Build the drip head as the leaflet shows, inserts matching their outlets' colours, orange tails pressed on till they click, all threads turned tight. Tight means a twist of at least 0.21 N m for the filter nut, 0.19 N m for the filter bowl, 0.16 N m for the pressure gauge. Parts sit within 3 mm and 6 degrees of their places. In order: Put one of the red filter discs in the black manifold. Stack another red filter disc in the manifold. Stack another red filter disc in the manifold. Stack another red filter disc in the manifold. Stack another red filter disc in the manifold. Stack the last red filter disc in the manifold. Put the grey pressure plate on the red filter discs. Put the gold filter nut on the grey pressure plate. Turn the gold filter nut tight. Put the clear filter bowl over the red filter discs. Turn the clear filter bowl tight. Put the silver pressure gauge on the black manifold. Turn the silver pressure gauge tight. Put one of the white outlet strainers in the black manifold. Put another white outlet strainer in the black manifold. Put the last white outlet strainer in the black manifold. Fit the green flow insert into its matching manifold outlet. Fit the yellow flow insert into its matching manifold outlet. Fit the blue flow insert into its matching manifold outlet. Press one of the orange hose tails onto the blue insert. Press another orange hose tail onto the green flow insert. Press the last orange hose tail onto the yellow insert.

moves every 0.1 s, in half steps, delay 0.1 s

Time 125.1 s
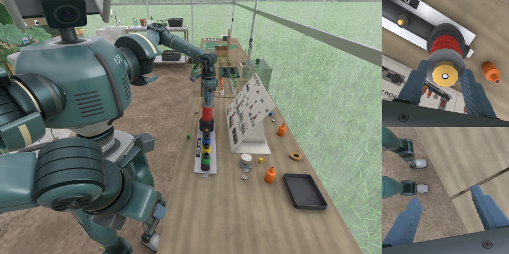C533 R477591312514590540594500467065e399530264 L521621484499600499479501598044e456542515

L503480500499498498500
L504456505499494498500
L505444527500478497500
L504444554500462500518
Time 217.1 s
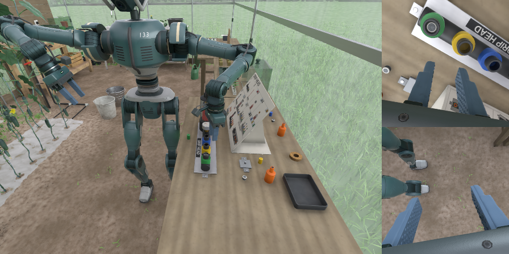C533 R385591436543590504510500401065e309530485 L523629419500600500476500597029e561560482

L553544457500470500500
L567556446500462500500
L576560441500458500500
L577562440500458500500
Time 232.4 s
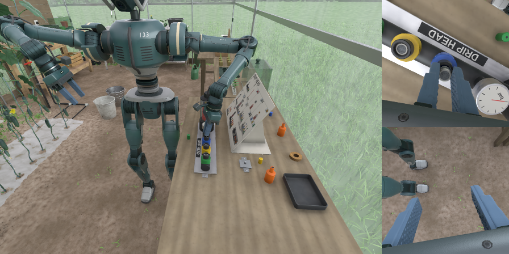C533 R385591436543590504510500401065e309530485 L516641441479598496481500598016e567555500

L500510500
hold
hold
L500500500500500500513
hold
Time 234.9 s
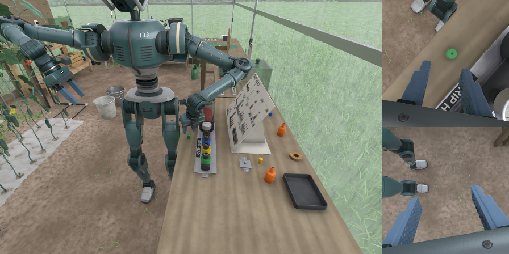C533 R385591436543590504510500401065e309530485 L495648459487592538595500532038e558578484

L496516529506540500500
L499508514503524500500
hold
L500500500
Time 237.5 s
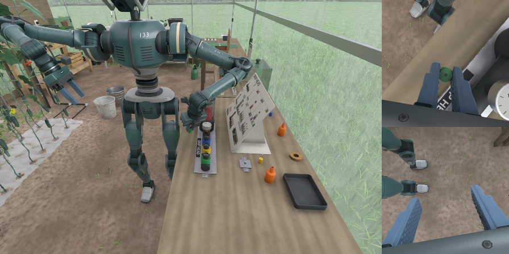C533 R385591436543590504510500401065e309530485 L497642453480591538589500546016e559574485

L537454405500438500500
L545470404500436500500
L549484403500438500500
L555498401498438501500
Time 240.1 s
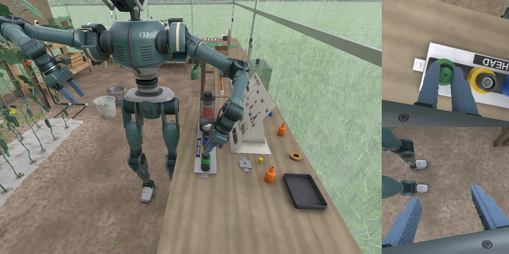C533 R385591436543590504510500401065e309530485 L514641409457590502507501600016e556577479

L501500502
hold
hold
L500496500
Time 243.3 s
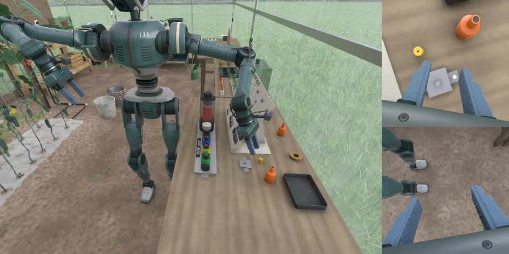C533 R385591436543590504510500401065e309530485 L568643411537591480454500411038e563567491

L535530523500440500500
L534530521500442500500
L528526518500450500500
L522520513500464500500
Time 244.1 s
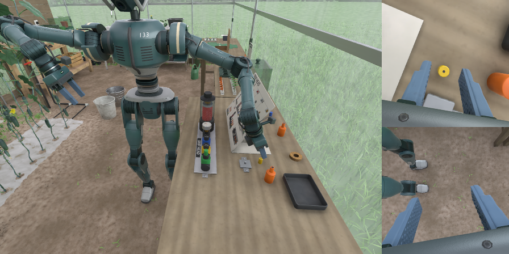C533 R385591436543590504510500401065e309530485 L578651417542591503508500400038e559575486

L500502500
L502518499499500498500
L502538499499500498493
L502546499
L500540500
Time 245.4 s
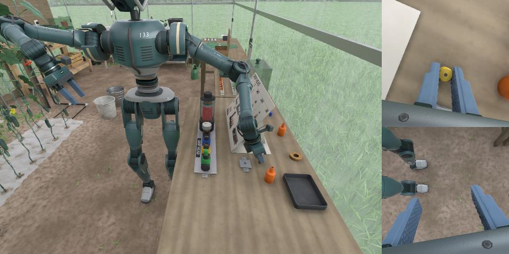C533 R385591436543590504510500401065e309530485 L578661417543590503508499400016e557579484

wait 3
L496478495
L489456491500504500500
L475448477500524500500
L458452463502546499500
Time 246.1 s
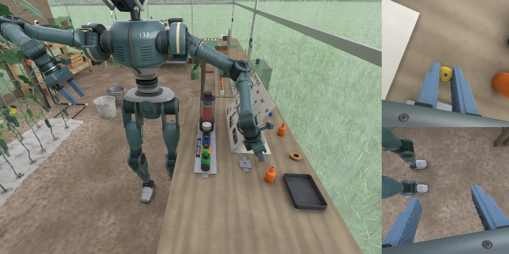C533 R385591435543590504510500401065e309530485 L578656416543590502507499400016e558577484

L450454453502558499500
L444458450500562500500
L440458451500562500500
L439460453500560500500
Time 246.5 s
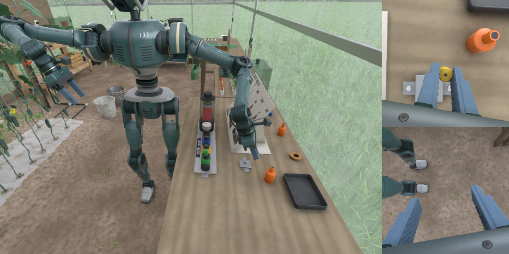C533 R385591436543590504510500401065e309530485 L565645405540590484462500407016e560573485

L435462458500560500500
L432462463500562500500
L430462476500562500500
L426464490500562500500
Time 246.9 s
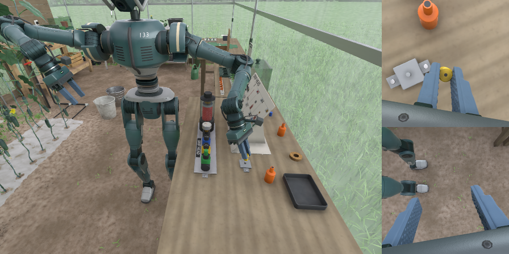C533 R385591435543590504510500401065e309530485 L551636397529590468425500434016e560571484

L425470511501562502500
L430478528501562502500
L437488546500560500500
L443496559500560500500
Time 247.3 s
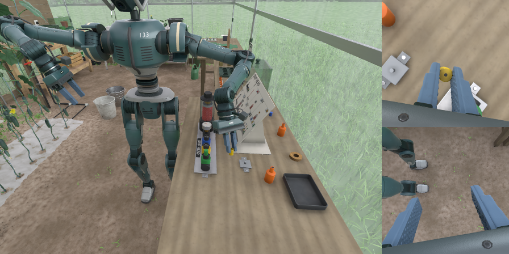C533 R385591436543590504510500401065e309530485 L535630400511590459403500475016e563565490

L451502568500562500500
L457508570500562500500
L461512575502562499500
L464512572503560500500
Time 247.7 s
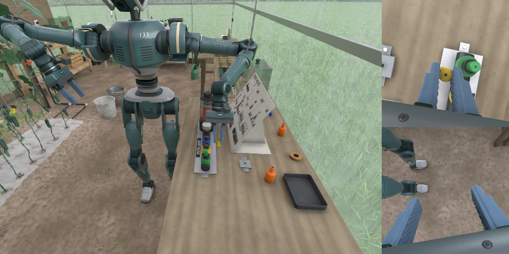C533 R385591436543590504510500401065e309530485 L525631416491590458402501521016e567554500

L468514564501554502500
L476514552500546500500
L486510530500528500500
L495504510500510500500
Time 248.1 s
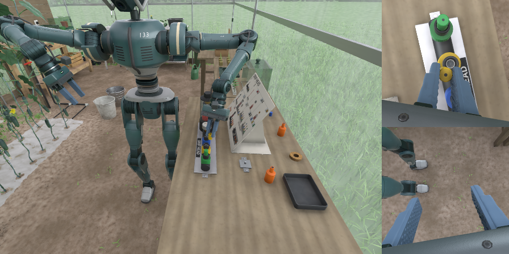C533 R385591436543590504510500401065e309530485 L519633428478590463415500553016e567548504

hold
hold
L491510487
L482520476
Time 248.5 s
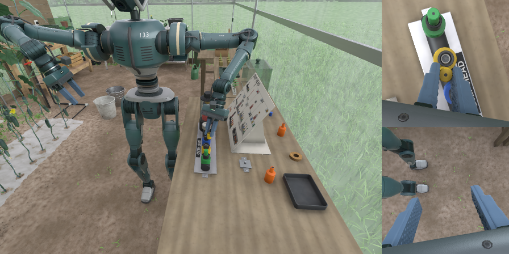C533 R385591436543590504510500401065e309530485 L518634429476590465417500556016e567548505

L483524477
L490522488
L496522495
L499520498
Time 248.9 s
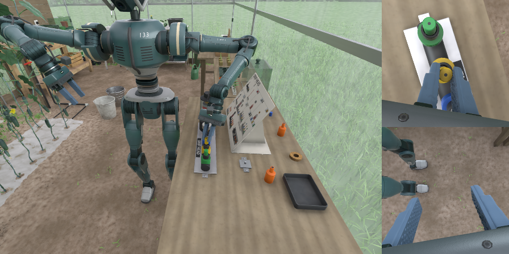C533 R385591435543590504510500401065e309530485 L515639425476590465417500556016e566556500

L500520500
L501520502
L501522502
hold
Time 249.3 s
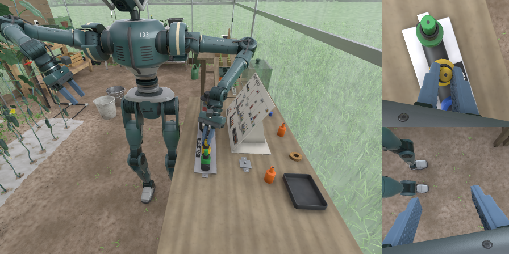C533 R385591436543590504510500401065e309530485 L515640425476590464417501556016e566556500

hold
L501512502
L501502502504500499514
L501500502
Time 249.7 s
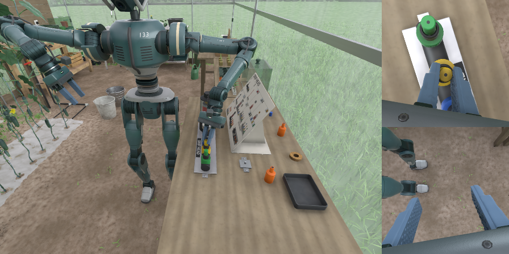C533 R385591436543590504510500401065e309530485 L515641425476590465417500556021e566556500

hold
hold
L500494500
L500476500
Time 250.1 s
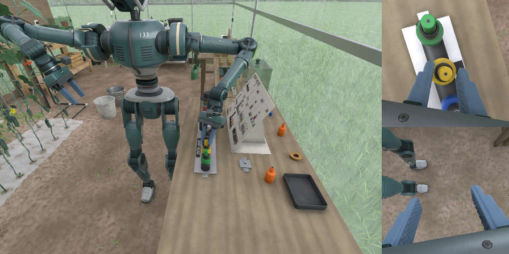C533 R385591436543590504510500401065e309530485 L515640425476591465417500556030e566556500

L504456499
L527452498
L560462496
L590474492500500503500
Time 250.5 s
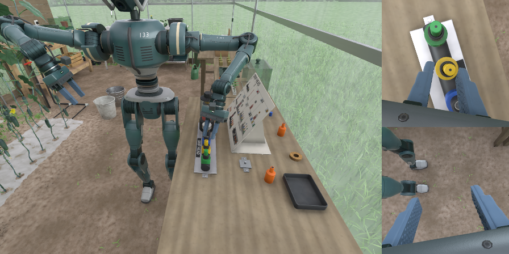C533 R385591436543590504510500401065e309530485 L521631424476591465417500556030e567549504

L607480490
L593488492e500484518
L569492494
L534496497
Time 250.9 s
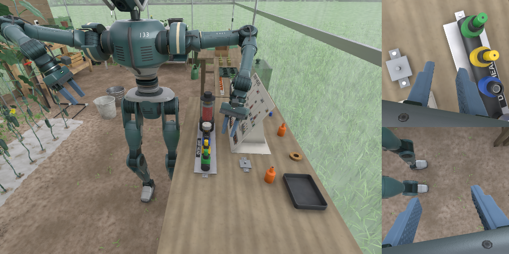C533 R385591436543590504510500401065e309530485 L541628422475590465417499556030e567544508

L513500500
hold
hold
hold
B492496505
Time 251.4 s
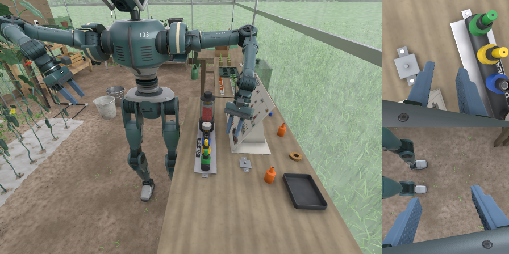C533 R385591436543590504510500401065e309530485 L542628422475590465417499556030e567544508

B477490514
B463484522
B456481526
B456481526
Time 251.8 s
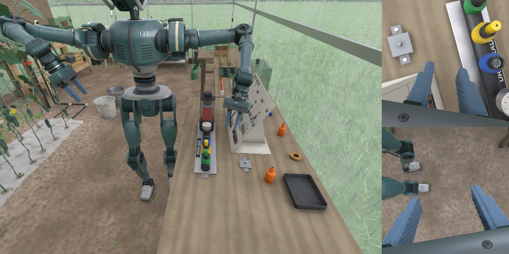C533 R385591447542590507516500401065e306530492 L543628443478590464414499552030e563544530

B463485522
B476490515
B490497507
B489501508
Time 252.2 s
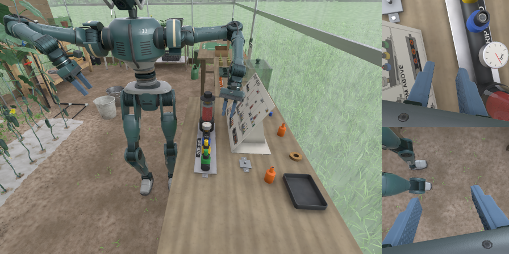C533 R385590457542590508521499402065e304530498 L543628461480590462412500547030e558544548

B475503516
B459504525
B453504528
B456503526
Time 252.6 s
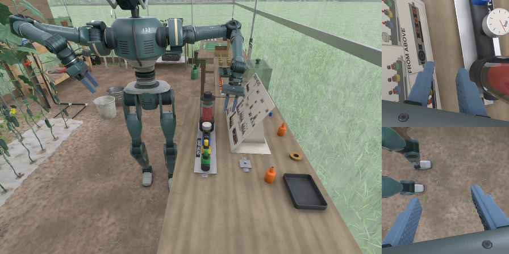C533 R393590470541590511527500404065e308530505 L550628483482590461409500541030e559544571

B468502519
B485501509
hold
hold
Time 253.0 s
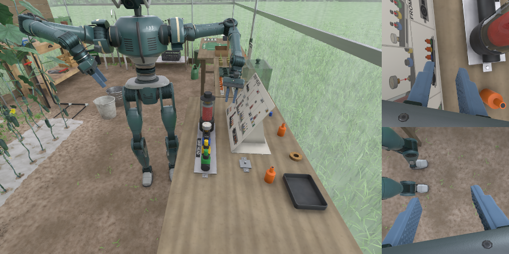C533 R396590478541590513531499405065e310530510 L552628497483590460408500538030e559544585

hold
hold
L500498503
hold
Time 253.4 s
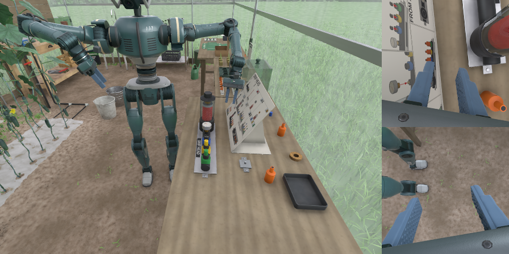C533 R396591477541590513530500405065e310530509 L552628496483590461408500538030e559544585

hold
L500472500500500500508
L501438502
L507406505
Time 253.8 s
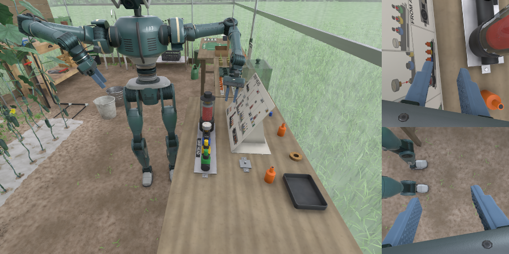C533 R396591476541590513530500405065e310530509 L552624496483590461408500538037e558543585

L513388510
L527380516
L542390525
L569414538
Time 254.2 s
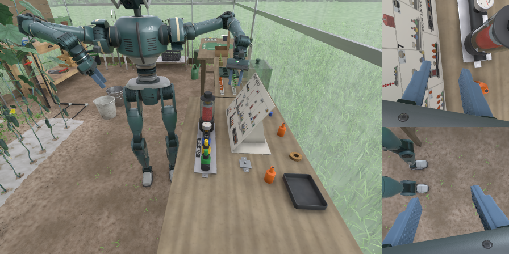C533 R395591477541590513530500405065e310530509 L558597499484590461408500538038e555534594

L591444548
L606472557
L612494557
L615500552
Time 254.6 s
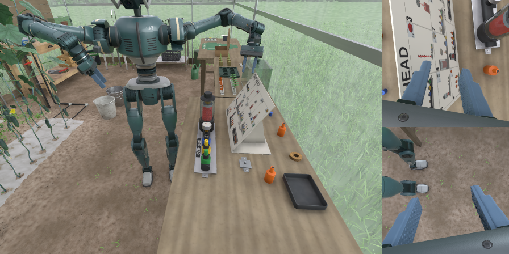C533 R396591477541590513530500405065e310530509 L580589510483590461408499538038e553532598

L617502548
L619502541499500498500
L614506532
L597528525
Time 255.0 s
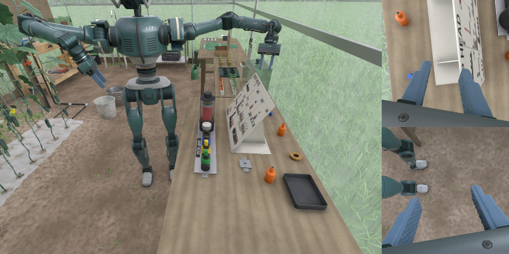C533 R396591477541590513530500405065e310530509 L605590519483590460408500538038e557540590

L577556519
L557586512500492500500
L541606505496482501500
L528606499490470501500
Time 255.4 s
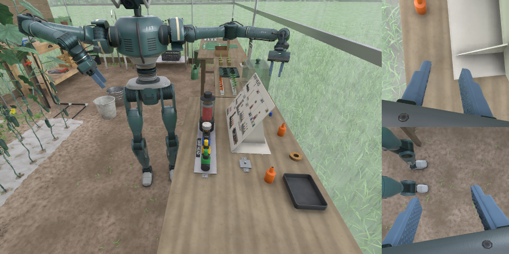C533 R396591477541590513530500405065e310530509 L618606522484589458406499533038e560550579

L523602496486458502500
L519604497483452501500
L516610494483450501500
L515612495482446500500
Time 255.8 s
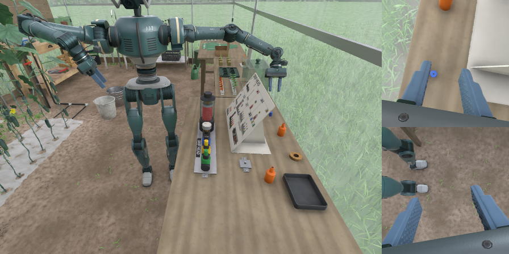C533 R395591477541590513530500405065e310530509 L622630522500583445400500500038e560552580

L513606497483450499500
L510590499487458498500
L506570498489468496500
L502536499493482498500
